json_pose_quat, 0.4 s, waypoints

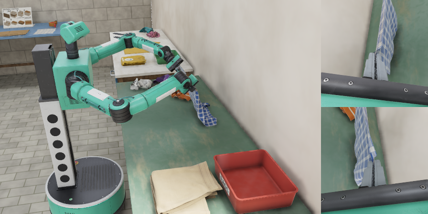R 744 -292 252, 51 65 -56, 74 -1 67, 3. L 746 -49 254, 49 -68 -55, -74 1 -67, 2. Base. Camera 289 -1908 968, 14 88 -45, 98 -17 -3
{"right": {"position": [0.744, -0.292, 0.252], "rotation": [0.008, 0.531, 0.705, 0.471], "gripper": 0.003}, "left": {"position": [0.746, -0.049, 0.254], "rotation": [0.003, 0.519, -0.710, 0.476], "gripper": 0.002}, "base": [0.000, 0.000, 0.000]}

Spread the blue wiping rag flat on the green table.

{"right": {"position": [0.685, -0.294, 0.208], "gripper": 0.000}, "left": {"position": [0.689, -0.045, 0.210], "rotation": [0.001, 0.521, -0.711, 0.473], "gripper": 0.001}}
